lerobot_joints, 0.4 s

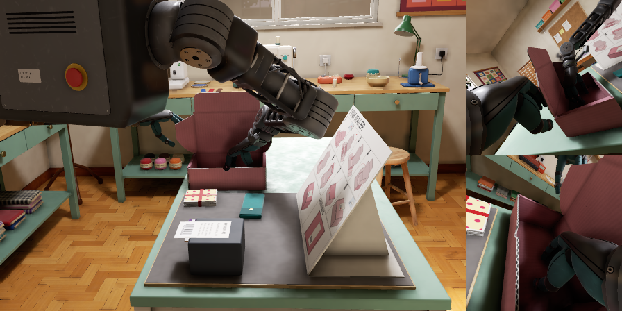R joints 48 32 -68 72 87 -50 -53, 563 -111 837, 1 0 -100, 24 97 0, 43, tips 16 17 124, 21 74 125, 4 77 125, -12 78 122. L joints 29 48 -52 100 92 -19 -44, 550 99 952, 32 -44 -84, -50 68 -54, 30, tips 15 -24 124, 20 -69 125, 4 -69 125, -13 -69 121. Torso joints 441. Base. Camera -751 -615 1362, 88 35 -31, 36 -93 -3
{"right_j1.pos": 47.7, "right_j2.pos": 32.4, "right_j3.pos": -68.2, "right_j4.pos": 72.3, "right_j5.pos": 86.8, "right_j6.pos": -49.9, "right_j7.pos": -53.0, "right_grip.pos": 45, "right_thumb_x.pos": 16.3, "right_thumb_y.pos": 17.4, "right_thumb_z.pos": 124.3, "right_index_x.pos": 21.4, "right_index_y.pos": 74.1, "right_index_z.pos": 125.2, "right_middle_x.pos": 3.8, "right_middle_y.pos": 76.8, "right_middle_z.pos": 125.3, "right_ring_x.pos": -12.3, "right_ring_y.pos": 78.0, "right_ring_z.pos": 121.6, "left_j1.pos": 28.7, "left_j2.pos": 48.1, "left_j3.pos": -52.1, "left_j4.pos": 100.3, "left_j5.pos": 92.4, "left_j6.pos": -18.7, "left_j7.pos": -43.7, "left_grip.pos": 31, "left_thumb_x.pos": 14.7, "left_thumb_y.pos": -24.5, "left_thumb_z.pos": 124.3, "left_index_x.pos": 20.0, "left_index_y.pos": -68.8, "left_index_z.pos": 125.5, "left_middle_x.pos": 3.8, "left_middle_y.pos": -69.3, "left_middle_z.pos": 125.5, "left_ring_x.pos": -12.9, "left_ring_y.pos": -69.4, "left_ring_z.pos": 121.5, "t1.pos": 441.3, "forward.pos": 0.0, "left.pos": 0.0, "turn_left.pos": 0.0}

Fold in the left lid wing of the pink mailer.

{"right_j1.pos": 46.6, "right_j2.pos": 32.4, "right_j3.pos": -68.2, "right_j4.pos": 71.8, "right_j5.pos": 87.1, "right_j6.pos": -49.1, "right_j7.pos": -54.1, "right_grip.pos": 46, "right_thumb_x.pos": 15.4, "right_thumb_y.pos": 18.1, "right_thumb_z.pos": 124.5, "right_index_x.pos": 21.4, "right_index_y.pos": 76.5, "right_index_z.pos": 125.6, "right_middle_x.pos": 3.7, "right_middle_y.pos": 76.2, "right_middle_z.pos": 124.8, "right_ring_x.pos": -12.3, "right_ring_y.pos": 78.1, "right_ring_z.pos": 121.6, "left_j1.pos": 14.8, "left_j2.pos": 38.8, "left_j3.pos": -40.2, "left_j4.pos": 108.1, "left_j5.pos": 45.6, "left_j6.pos": -23.3, "left_j7.pos": -6.9, "left_grip.pos": 32, "left_thumb_x.pos": 14.8, "left_thumb_y.pos": -24.1, "left_thumb_z.pos": 124.8, "left_index_x.pos": 21.5, "left_index_y.pos": -69.1, "left_index_z.pos": 125.6, "left_middle_x.pos": 3.8, "left_middle_y.pos": -69.4, "left_middle_z.pos": 125.5, "left_ring_x.pos": -12.9, "left_ring_y.pos": -69.4, "left_ring_z.pos": 121.5, "t1.pos": 440.8, "forward.pos": 0.0, "left.pos": 0.1, "turn_left.pos": 0.0}
